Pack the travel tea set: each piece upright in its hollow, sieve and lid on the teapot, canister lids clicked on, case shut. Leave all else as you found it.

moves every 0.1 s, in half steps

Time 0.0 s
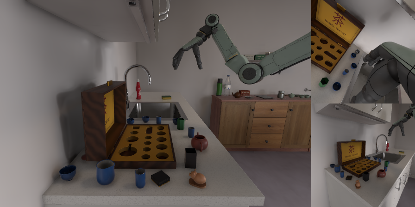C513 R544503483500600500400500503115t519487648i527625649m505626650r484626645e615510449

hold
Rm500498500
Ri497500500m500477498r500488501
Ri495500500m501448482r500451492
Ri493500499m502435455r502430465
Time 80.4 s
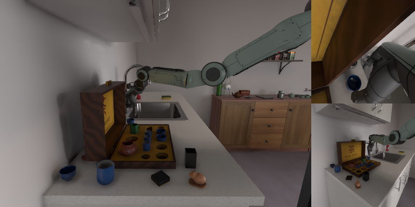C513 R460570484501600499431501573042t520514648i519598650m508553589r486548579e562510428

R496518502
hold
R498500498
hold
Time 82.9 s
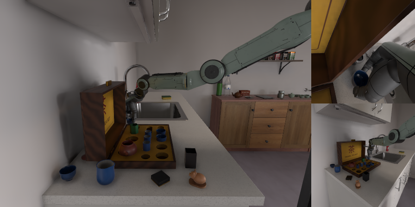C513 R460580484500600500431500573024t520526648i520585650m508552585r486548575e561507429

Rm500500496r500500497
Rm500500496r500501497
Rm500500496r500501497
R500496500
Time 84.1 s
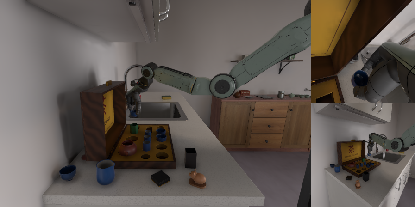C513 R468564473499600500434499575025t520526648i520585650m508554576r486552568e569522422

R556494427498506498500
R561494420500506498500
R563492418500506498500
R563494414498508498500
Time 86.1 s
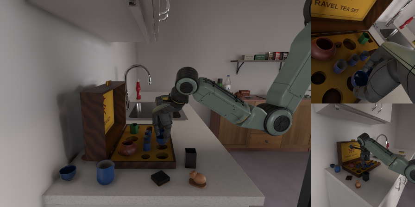C513 R504570403500600498453502588025t520526648i520585650m508554576r486552568e600548388

R500510500500500498500
R498520502
R498522502
R500520500
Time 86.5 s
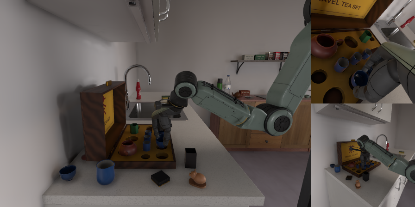C513 R504574403501600498453502588025t520526648i520585650m508554576r486552568e601548388

R502518500
R502516500
R500510500
R500504500
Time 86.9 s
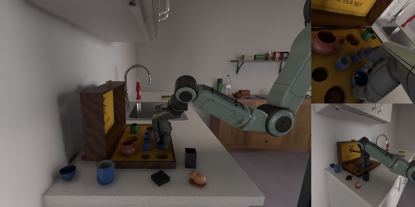C513 R504577403501600498453502588025t520526648i520585650m508554576r486552568e602548388

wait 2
Rt501510498i502490498
Rt500503500i500497500
Rt500499500i500501500
hold
Rt500499500i500501500
hold
Rt500497500i500503500
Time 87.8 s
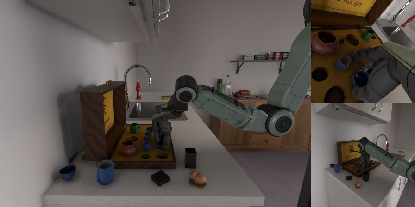C513 R504577403501600498453502588028t519523649i519587650m508554576r486552568e602548388

Rt500494500i500507500m500499504r500498503
Rt500494500i500507500m500498508r500497507
Rm500498509r500497508
Rm499499508r500498508
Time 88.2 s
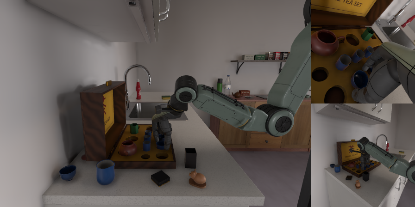C513 R504577403501600498453502588036t519518649i519594650m508552583r486549574e602548388

Rm499500506
Rr500500503
R500492500r500500502
R500482500
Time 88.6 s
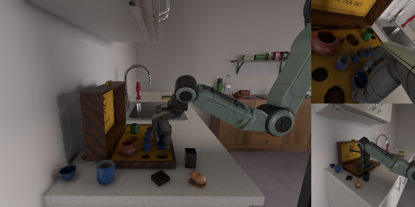C513 R504577403501600498453502588037t519517649i519595650m507552589r486548579e602548388

R500470500
R502462498498498500500t500502500i500498500
R505458490500486500500t500505500i500495500
R510458481500474500500i500495500
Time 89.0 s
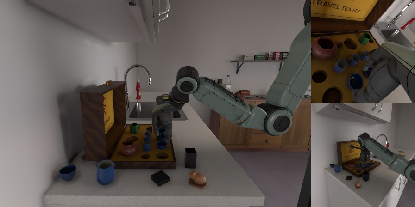C513 R504570402501600498451502587036t519518649i519594650m507552589r486548580e601548388

R514472475500466500500t500504500i500495500
R516488473500462500500t500501500
R518496472500462500500t500506499i500493499m500500499r500500498
R516498473498464500500t500501500i500499500m500500501r500501500
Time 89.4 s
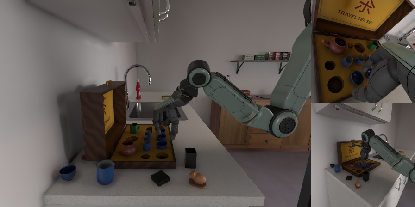C513 R508565396501600499427502568028t519523648i520588650m508552589r486548579e606550388

R516500471498464500500t500502500i500497500m501500500r500501500
R516500473500462500500t500499500i500502500m500500501r500500501
R516498473500462500500
R516498473498462500500
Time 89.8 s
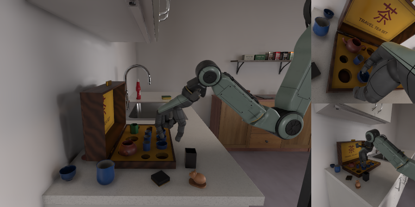C513 R512565390502600499411502545027t520524648i520588650m508552589r486549580e612552389

R516498473498464500500
R516498473498464500500
R516498473500462500500
R516498473500462502500
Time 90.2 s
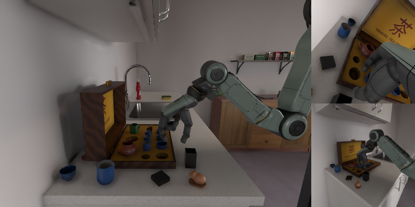C513 R515564384502600500402502517027t519524648i520588650m508552589r486548580e617553390

R518500472498464500500
R518498472498464500500
R516498473498462500500
R514498473498462500500
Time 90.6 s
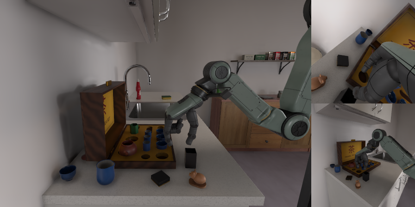C513 R519564377501600500401501488027t519524648i520588650m508552589r486548580e619553391

R514498473500464500500
R516498471500464500500
R518498470498462500500
R516498473498462500500
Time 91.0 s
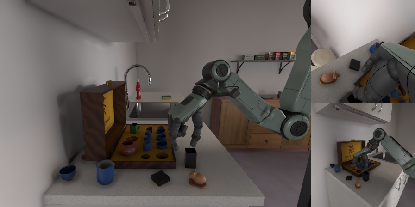C513 R522563371501600500408501460027t519524648i520588650m508552589r486548580e619553391

R516498473500464500500
R516498473500464500500
R516498473498462500500
R516498473498462498500
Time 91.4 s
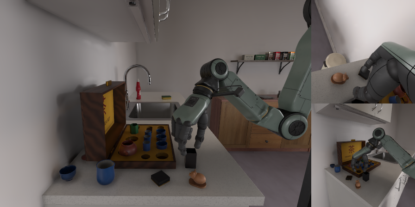C513 R526563365500600500423500436027t519524648i520588650m508552589r486548580e617553391

R516500473500464498500
R516502473500464500500
R516510473498464500500
R514520475498466500500
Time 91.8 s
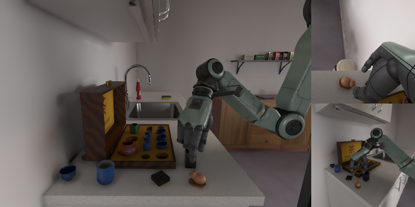C513 R529564359500600500444500417027t519524648i520588650m508552589r486548580e614552391

R509530483500476500500
R505534492
R502522498500498500500
hold
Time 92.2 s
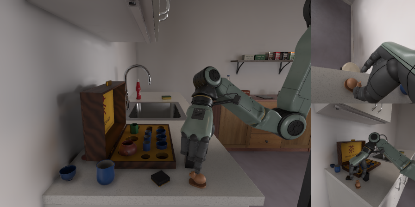C513 R531570356500600500454500411027t519524648i520588650m508552589r486548580e616553391

R500500500
hold
R500502500
R500514500
R500528500498502500500
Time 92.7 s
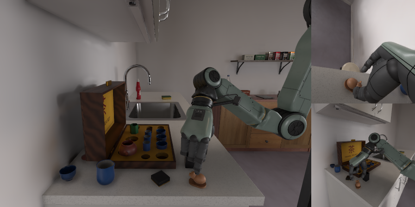C513 R531571356500600500454500411027t519524648i520588650m508552589r486548580e617553391

R502536500
R502540500500502500500
R500534500
R500522500
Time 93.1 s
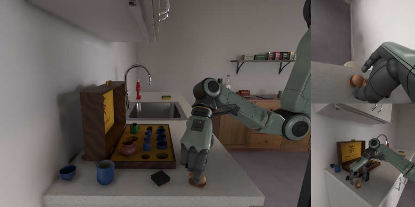C513 R531579356500600500453500412027t519524648i520588650m508552589r486548580e620554391

R500510500
hold
hold
Rt500501500i500499500
Rt500504500i500496500
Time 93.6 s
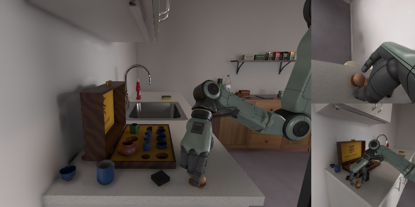C513 R531580356500600500453500412027t520524648i520588650m508552589r486548580e621554391

Rt500508500i500492500
Rt500510500i501490500
Rt500510500i501489500
Rt500509500i501489500
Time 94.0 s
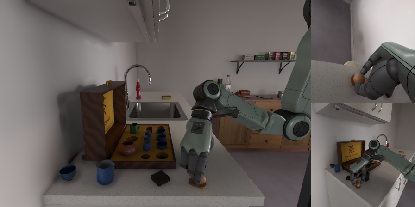C513 R531580356500600500453500412013t520534648i521579650m508552589r486548580e621554391

Rt500503501i500499500
Rt500503499i500496498m500500499r500500499
Rt501509497i501490496m500500496r500500496
Rt501513495i502486495
Ri502487496m500500496r500500496
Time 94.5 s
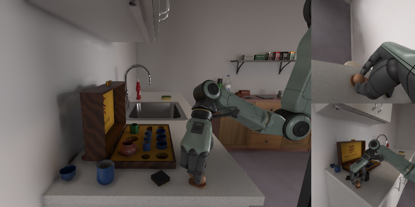C513 R531580356500600500453500412010t519535648i521576649m508552586r486549577e621554391

Rt501514496i502486496m500500496r500500497
Rm500500496r500500497
Rt502514497m500500496r500501497
Rm500500496r500501497
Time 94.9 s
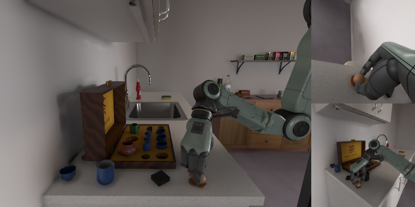C513 R531580356500600500453500412010t519535648i521576649m508552582r486549573e621554391

R500498500
R500482500m500500497r500501497
R500460500t502514496m500501497r500501497
R496434504500502500500
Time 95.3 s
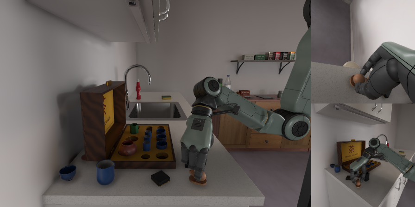C513 R531576356500600500453500412010t519535648i521576649m508553578r486550569e619554391

R495418516500506500500m500501498r500501498
R488426547500514500500
R478448576500524498500
R474472595500530498500
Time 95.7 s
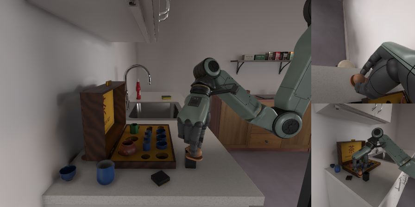C513 R528561366500600499443499418010t519535648i521576649m508554576r486551567e613552393

R473490601500532500500
R473498603500534500500
R473498603502534500500
R473498605502534500500
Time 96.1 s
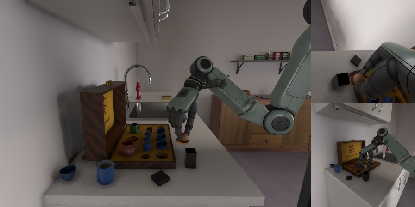C513 R522560388500600499424499435010t519535648i521576649m508554576r486551567e611551398

R471498605502534500500
R471500605502534500500
R473498603502534500500
R473498603502532502500
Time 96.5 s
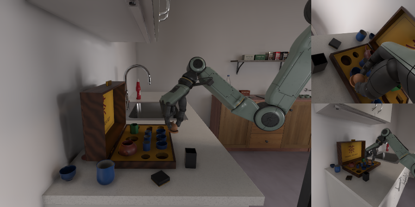C513 R516560411500600498410500456010t519535648i521576649m508554576r486551567e608550404

R473498603502532502500
R473498603502534500500
R471498605502534500500
R471500603502534502500
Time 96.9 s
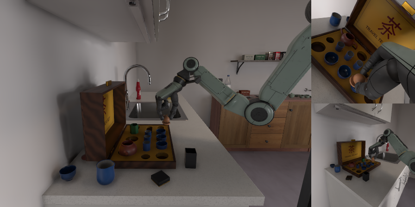C513 R510559434500600498402500480010t519535648i521576649m508554576r486551567e603547411

R472508599502532502500
R479532580502526500500
R485554558502520500500
R491554531502512502500
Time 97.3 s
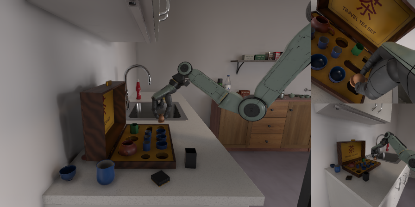C513 R505566452500600498400500500010t519535648i521576649m508554576r486551567e601545416

R497542508
R500524498
hold
hold
